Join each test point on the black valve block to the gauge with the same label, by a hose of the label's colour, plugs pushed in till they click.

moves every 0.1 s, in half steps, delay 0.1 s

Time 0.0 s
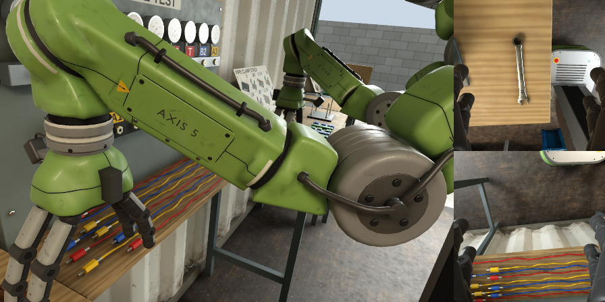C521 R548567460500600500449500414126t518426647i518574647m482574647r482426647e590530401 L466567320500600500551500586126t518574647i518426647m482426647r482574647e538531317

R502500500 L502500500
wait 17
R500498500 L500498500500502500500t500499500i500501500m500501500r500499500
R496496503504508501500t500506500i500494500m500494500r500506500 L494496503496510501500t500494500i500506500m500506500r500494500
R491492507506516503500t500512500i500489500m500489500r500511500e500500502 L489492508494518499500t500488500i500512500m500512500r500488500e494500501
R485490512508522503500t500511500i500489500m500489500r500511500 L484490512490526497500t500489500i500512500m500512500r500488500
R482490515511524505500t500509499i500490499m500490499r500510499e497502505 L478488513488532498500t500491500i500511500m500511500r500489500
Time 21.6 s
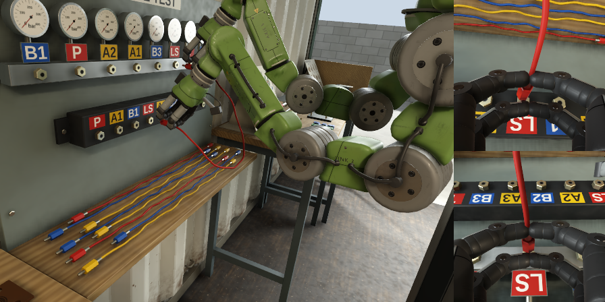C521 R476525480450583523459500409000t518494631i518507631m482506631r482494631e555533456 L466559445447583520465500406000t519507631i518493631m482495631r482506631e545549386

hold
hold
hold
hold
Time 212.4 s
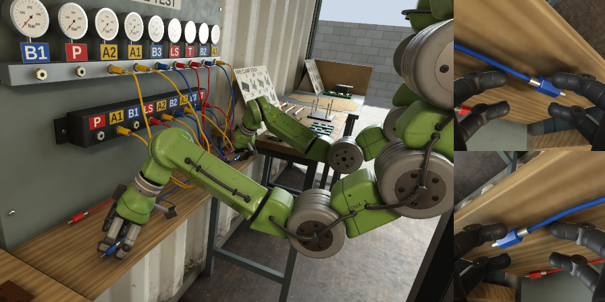C521 R515611521474588541416500446040t518472631i518528630m482529631r482472631e596574457 L447611385453587490521500402041t518528630i518472631m482471631r482528630e547575365

hold
Rt500507500i500495500m500495500r500505500 Lt500493500i500505500m500505499r500495500
hold
Rm500495500r500505500 Li500505500m500505500r500495500
Ri500495500m500495500r500505500 Li500505500m500505500r500495500
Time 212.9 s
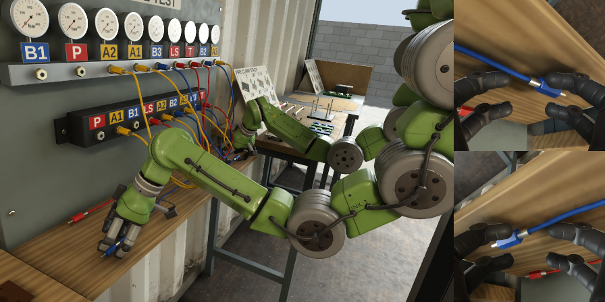C521 R515611521474588540416499446031t518478630i518525630m482525631r482475630e596574457 L447611385453588490521500402031t518522631i518475630m482475630r482525630e547575365

Rm500495500r500505500 Li500505500m500505500r500495500
Rt500501500i500496501m500495500r500505500 Lt500499500i500505500m500505500r500495500
R502502500t500502500i500496501m500495500r500505500 Lt500498500i500505500m500505500r500495500
Rt500503500i500496500m500495500r500505500 Lt500497500i500505500m500505500r500495500
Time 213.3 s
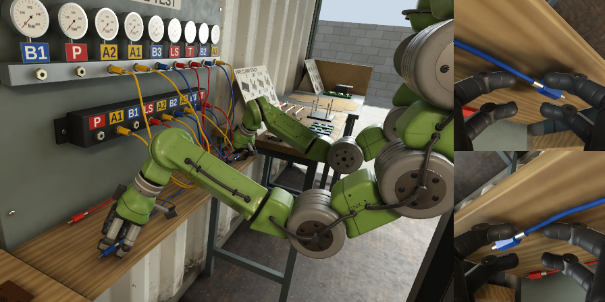C521 R515611521474588540416500446025t518479630i518521630m482519631r482481630e596574457 L447611385453588490521500402024t518521630i518481630m482481630r482519630e547575365

Rt500503500i500495500m500495500r500505500 Lt500497500i500505500m500505500r500495500
Rt500503500m500495500r500505500 Lt500496500i500505500m500505500r500495500
Rt500503501i500496501m500495500r500505500 Lt500496500i500505500m500505500r500495500
Rt500503501i500496501m500495500r500505500 Lt500496500i500505500m500505500r500495500
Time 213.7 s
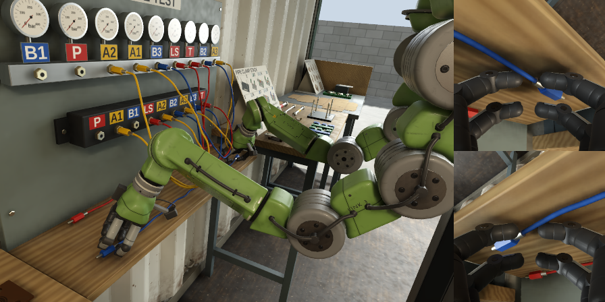C521 R515611521474588540416500446017t518483630i518516630m482513631r482487631e596574457 L447611385453588490521500402014t518517630i518486630m482487630r482513630e547575365

Rt500504501i500496501m500495500r500505500 Lt500496500i500505500m500505500r500495500
Rt500504500i500495500m500495500r500505500 Lt500496500i500505500m500505500r500495500
Rt500504500i500495500m500495500r500505500 Lt500496500i500505500m500505500r500495500
Rt500504500i500495500m500495500r500505500 Lt500495500i500505500m500505500r500495500
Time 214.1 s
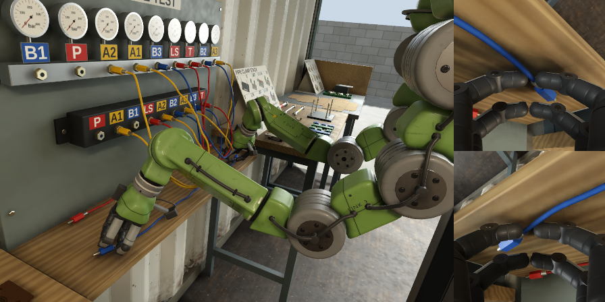C521 R515611521474588541416500446008t518487630i518512630m482508631r482493631e596574457 L447611385453587490521500402006t518512631i518491631m482492631r482507630e547575365

Rt500504500i500495500m500495500r500505500 Lt500495500i500505500m500505500r500495500
Rt500504500i500495500m500494499r500506499 Lt500495499i500506499m500506499r500494499
Rt500505500i500495500 L500502498t500497498i500505497m500505497r500495497
Rt500505500i500499500m500494498r500506498 Lt500492494i500513492m500513491r500487491
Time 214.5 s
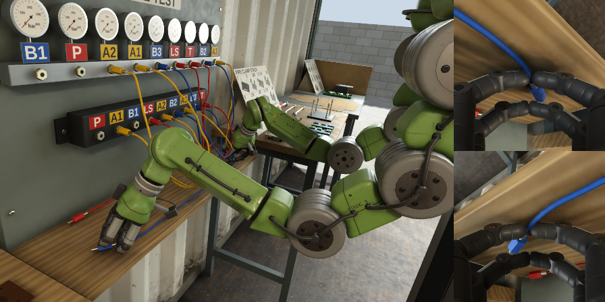C521 R515611521474588541416500446003t518490631i518509631m482506633r482494633e596574457 L447611385453588490521500402001t518510632i518492632m482494633r482506632e547575365

R502504500t500503498i500495497m500493495r500507495 Lt500487491i500520486m500520485r500480485
Rt500508495i500487492m500485490r500515490 Lt500486490i500522484m500522483r500478483
Rt500512491i500479486m500478483r500522483 Li500520486r500479484
Rt500513491i500479486m500477482r500523482 Lm500521484
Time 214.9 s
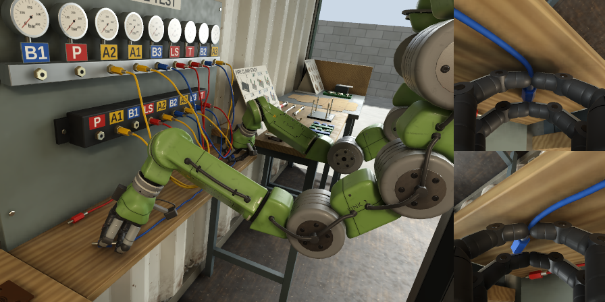C521 R515611521474588540416500446000t518493630i518508630m482505632r482495632e596574457 L447611385453588490521500402000t518508630i518494630m482495631r482505631e547575365

R504496499 L504494499
R505490495t500511492r500522483 L506488499
R507480493 L508478501
R507472493 L510472501
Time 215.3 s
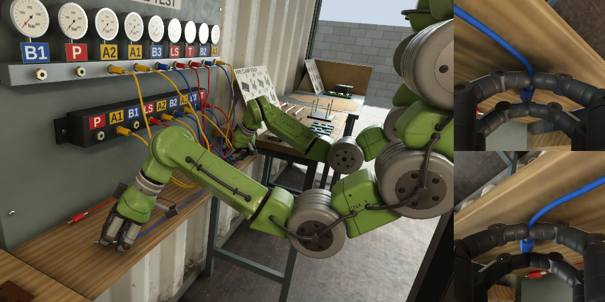C521 R515610520474588541415500447000t518494629i518507630m482505632r482495631e596574457 L448610385453587490521500402000t518508630i518494630m482495631r482505631e548575365

R505474495t500510493i500483489m500479485r500520486 L510476499t501488493i500518488m500519487r500481487
Rt500506497i500488494m500485491r500515491 L506486499t501492496i500513493m500514492r500487492
R502494498t500504498i500491496m500487493r500512493 Lt500494497i500510495m500511494r500489494
Rt500505497i500491495m500487492 Li500510494m500511493
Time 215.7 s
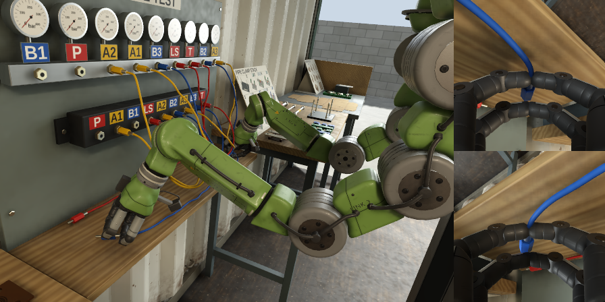C521 R516606519474588541416500446000t518493630i518507630m482505632r482495632e596574457 L449606385452587490521500402000t518508631i518494631m482495631r482505631e548574365

R500498500i500490494r500513492 Lr500489493
hold
hold
hold
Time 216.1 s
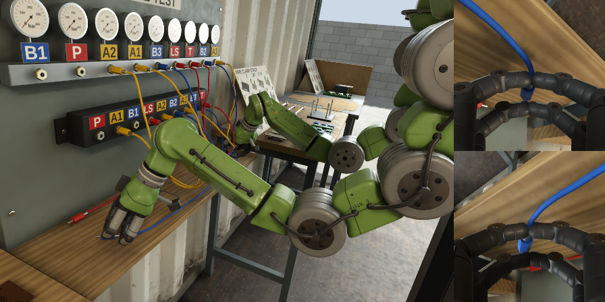C521 R516606519474588541416500446000t518493630i518507631m482505632r482495632e596573457 L449606385453587490521500402000t518508631i518494631m482494632r482505631e548574365

hold
hold
R522496487502496502500 L527496488498504502500
R549494471502494502500 L556494478498508502500
